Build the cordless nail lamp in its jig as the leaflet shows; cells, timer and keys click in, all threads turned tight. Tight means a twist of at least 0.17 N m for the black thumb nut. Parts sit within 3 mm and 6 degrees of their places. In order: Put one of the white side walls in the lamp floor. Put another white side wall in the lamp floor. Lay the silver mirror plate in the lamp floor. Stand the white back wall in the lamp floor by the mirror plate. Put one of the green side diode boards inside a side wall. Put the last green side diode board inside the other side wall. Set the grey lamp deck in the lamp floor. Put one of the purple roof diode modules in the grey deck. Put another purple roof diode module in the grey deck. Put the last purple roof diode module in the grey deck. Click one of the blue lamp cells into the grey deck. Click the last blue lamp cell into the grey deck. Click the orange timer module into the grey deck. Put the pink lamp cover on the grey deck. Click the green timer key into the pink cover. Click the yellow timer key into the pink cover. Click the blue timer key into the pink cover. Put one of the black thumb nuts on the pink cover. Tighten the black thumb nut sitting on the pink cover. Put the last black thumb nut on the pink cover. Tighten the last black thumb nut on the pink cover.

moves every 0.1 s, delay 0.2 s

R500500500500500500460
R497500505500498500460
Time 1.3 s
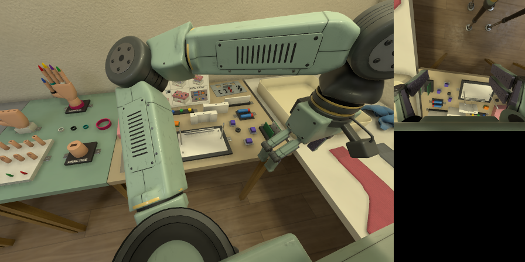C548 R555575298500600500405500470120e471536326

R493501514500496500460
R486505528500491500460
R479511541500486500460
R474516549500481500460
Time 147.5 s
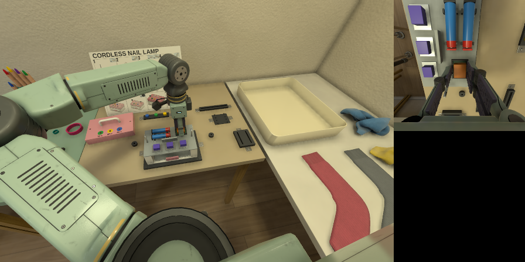C548 R485611355500600500484500599032e421543291

R487487504
R474490506500499500500e493503489
R458494510
R448496513500498500500
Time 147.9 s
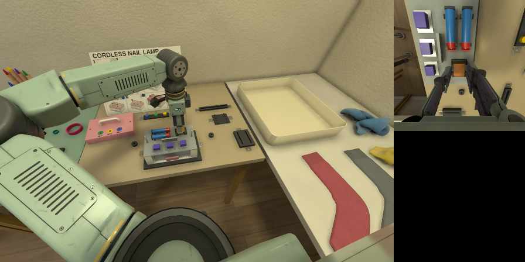C548 R481607356500600500484500599032e420542288

R442496515
R441496514500498500500
R439496514500497501500
R438496515
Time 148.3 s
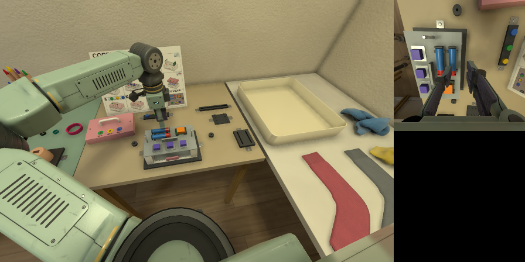C548 R460604361500600500481500598032e416545282

R440496515501498501500
R441497515501497500500
R440497515
R441497515500498501500
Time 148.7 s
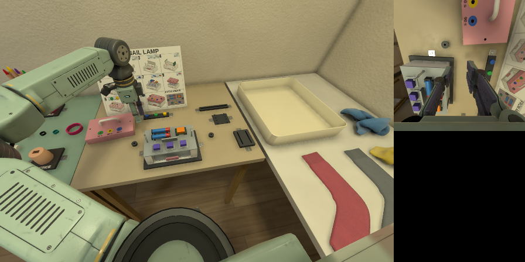C548 R435603368500600500478500597032e414547280

R442498515500498501500
R444501514500498501500
R457511512
R469520508501499502500
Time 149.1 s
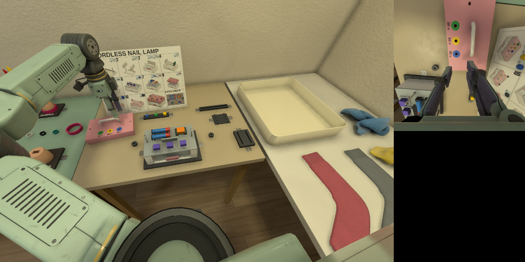C548 R411602374501600500475501597032e416550285

R485522505
R494517503501499501500
R500509501
hold
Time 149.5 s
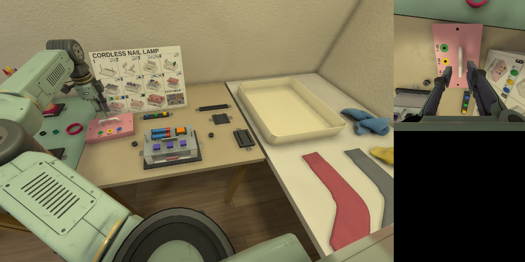C548 R400609377500600500473500596032e416555288

hold
hold
hold
R501506501
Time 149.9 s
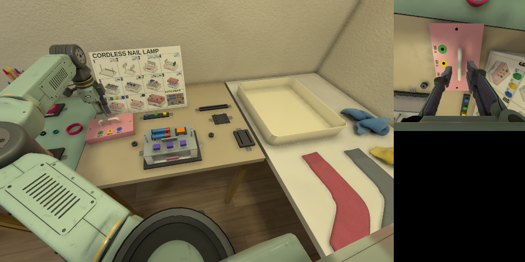C548 R400610377500600500473500596032e415555287

R502512501499501500500
R501517501
R500518500
R500515500
R500510500
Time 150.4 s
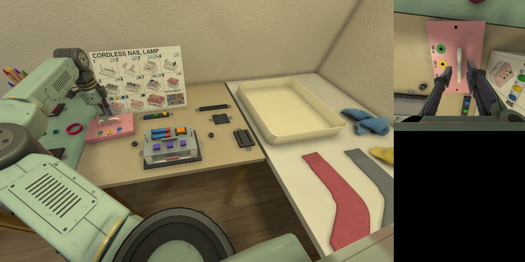C548 R400615377500600500474500596032e415558288

hold
hold
R500500500
R500500500500500500468
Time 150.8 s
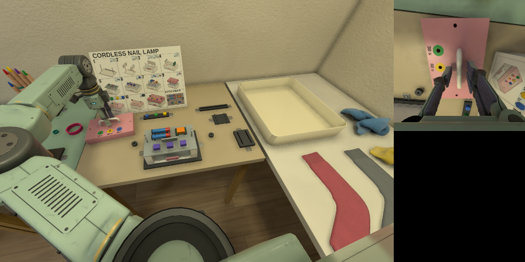C548 R400619377500600500474500596032e415559288

hold
hold
hold
hold
hold
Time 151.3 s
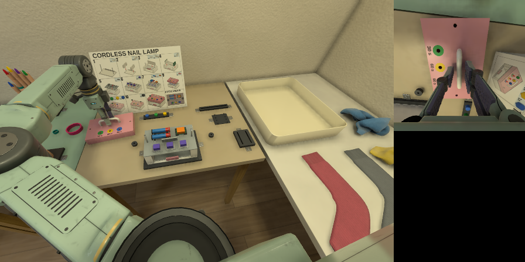C548 R400619377500600500474500596016e415559288

hold
hold
hold
hold
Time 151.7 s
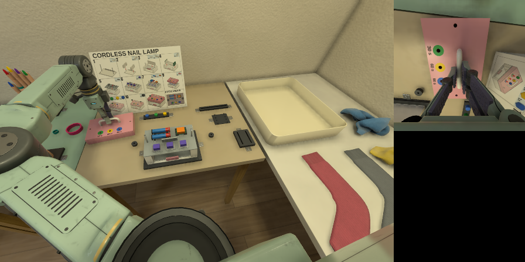C548 R400619377500600500474500596009e415559288

hold
hold
R501490500
R501477499
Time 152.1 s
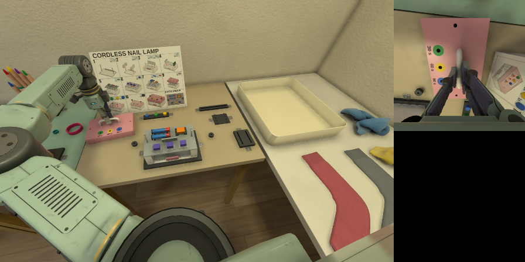C548 R400619377500600500474500596008e415559288

R504460498
R509450496500501500500
R521449493500502500500e504476492
R532454488500502500500e501478487
